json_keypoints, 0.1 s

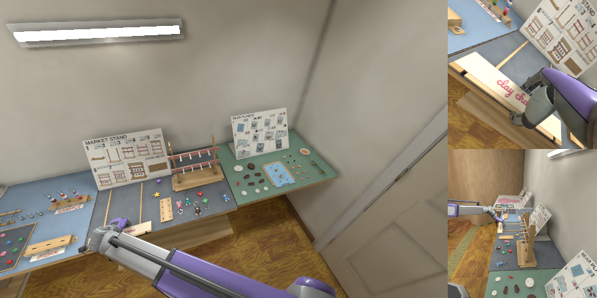R 389 673 15, -1 0 -100, 93 37 -1, 50, tips 16 14 122, 21 79 123, 4 79 123, -13 78 120, -28 76 107. Base. Camera 54 176 877, 74 2 -67, 2 -100 0
{"arm": {"points": [390.2, 673.9, 135.1, 356.9, 660.6, 15.4, 422.0, 686.3, 14.8], "thumb": [15.9, 13.6, 122.1], "index": [20.6, 78.6, 123.1], "middle": [3.9, 78.6, 123.1], "ring": [-12.9, 77.8, 120.2], "little": [-28.0, 76.0, 107.1]}, "base": [0.0, 0.0, 0.000]}

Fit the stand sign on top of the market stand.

{"arm": {"points": [392.0, 672.1, 143.4, 366.2, 662.7, 23.4, 416.9, 683.5, 23.4], "thumb": [16.3, 33.9, 118.0], "index": [20.5, 66.6, 121.6], "middle": [3.9, 69.6, 121.1], "ring": [-12.6, 73.1, 119.9], "little": [-27.9, 75.0, 107.6]}}
